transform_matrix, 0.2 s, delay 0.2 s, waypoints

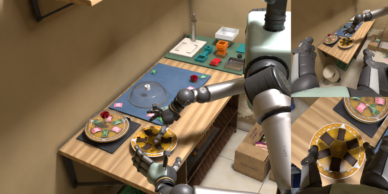R 520 -117 102, 63 13 -77, 35 -93 12, 124, tips 0 -70 147, 23 102 129, 0 72 147, -23 102 129. L 403 310 351, 34 -91 -22, -91 -26 -32, 126, tips 0 76 145, 23 -74 147, 0 -74 147, -23 -74 147. Camera 170 1180 1230, 23 -79 -57, -97 -22 -8
right matrix: 0.696 0.345 0.629 0.520 0.341 -0.931 0.133 -0.117 0.632 0.122 -0.766 0.102; gripper: 0.124; thumb: 0.000 -0.070 0.147; index: 0.023 0.102 0.129; middle: 0.000 0.072 0.147; ring: -0.023 0.102 0.129
left matrix: -0.231 -0.911 0.342 0.403 -0.308 -0.265 -0.914 0.310 0.923 -0.316 -0.220 0.351; gripper: 0.126; thumb: 0.000 0.076 0.145; index: 0.023 -0.074 0.147; middle: 0.000 -0.074 0.147; ring: -0.023 -0.074 0.147

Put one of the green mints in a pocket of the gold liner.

right matrix: 0.696 0.345 0.629 0.520 0.341 -0.930 0.133 -0.121 0.632 0.122 -0.766 0.111; gripper: 0.123; thumb: 0.000 -0.071 0.145; index: 0.023 0.102 0.130; middle: 0.000 0.068 0.147; ring: -0.023 0.102 0.130
left matrix: -0.228 -0.909 0.348 0.403 -0.310 -0.271 -0.911 0.310 0.923 -0.316 -0.220 0.351
